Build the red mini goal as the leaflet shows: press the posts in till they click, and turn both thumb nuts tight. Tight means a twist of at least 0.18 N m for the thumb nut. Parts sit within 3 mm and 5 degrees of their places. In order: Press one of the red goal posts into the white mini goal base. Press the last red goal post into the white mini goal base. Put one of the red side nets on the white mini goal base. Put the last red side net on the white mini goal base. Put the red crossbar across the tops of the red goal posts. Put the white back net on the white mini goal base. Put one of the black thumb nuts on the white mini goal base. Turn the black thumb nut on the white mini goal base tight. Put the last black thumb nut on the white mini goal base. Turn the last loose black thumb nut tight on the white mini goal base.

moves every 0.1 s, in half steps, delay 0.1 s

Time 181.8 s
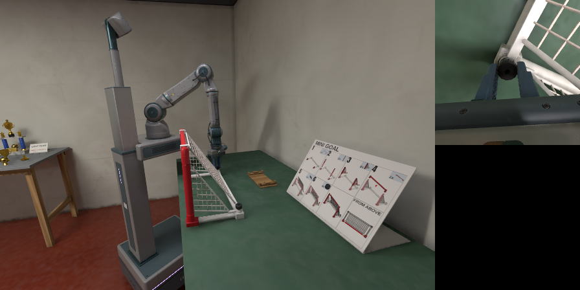C514 R496614543500600500422500437025e483469556

hold
R500498500500498500514
R500498500500498500511
hold
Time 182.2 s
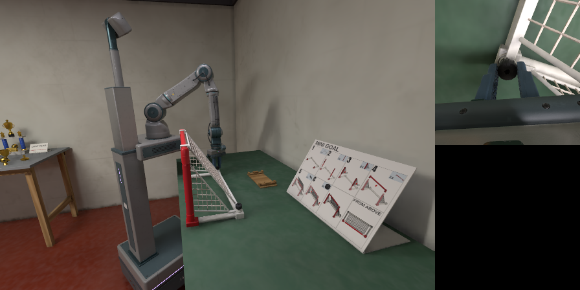C514 R496614543500600500418500442037e483469557

hold
R500500500500492500500
R500500500500454500500
R500500500500412500500
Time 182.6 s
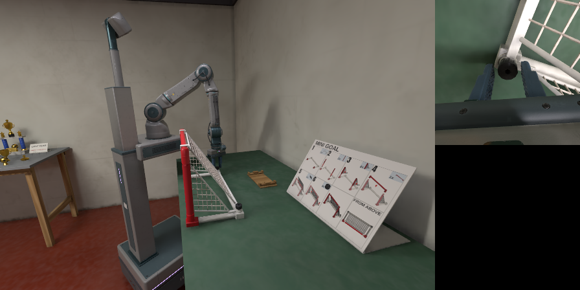C514 R496613543500600500420500440036e483468557

R500500500500388500500
R499500498500384500500
R500500500500384500500
R500500500500386500500
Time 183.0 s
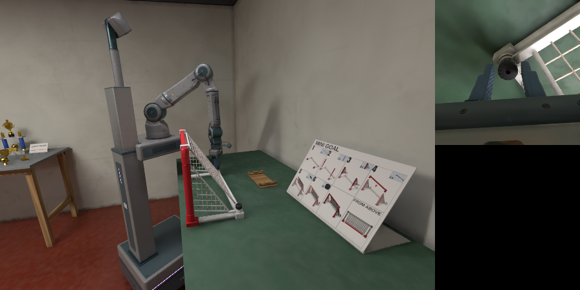C514 R496614543500600500478500402036e482468552

R500500500500386500500
R500500500500386500500
R500500500500384500500
R500500500501384502500
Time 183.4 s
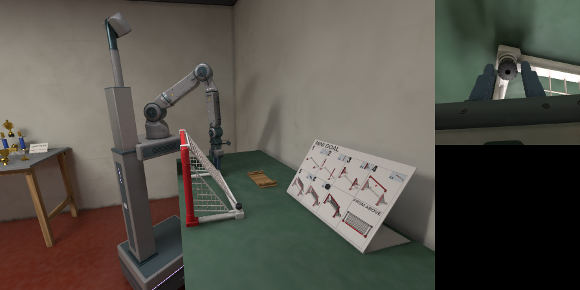C514 R496614543500600499557499418036e482468549

R500500500501386502500
R500500500501386502500
R500500500500386500500
R500498500502386499500
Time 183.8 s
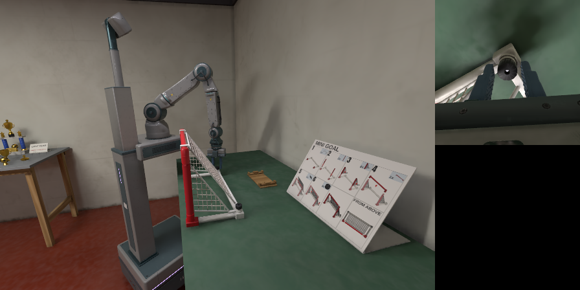C514 R496614543500600500599500486036e482468547

R499498498502386499500
R499500498500386500500
R500500500500384500500
R501500502500384500500
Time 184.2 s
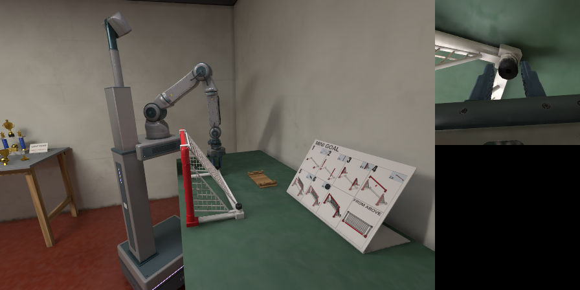C514 R496614542500600500577500563036e481468544

R500500500500386500500
R500500500498386501500e499500486
R500500500498386501500
R500500497500382500500
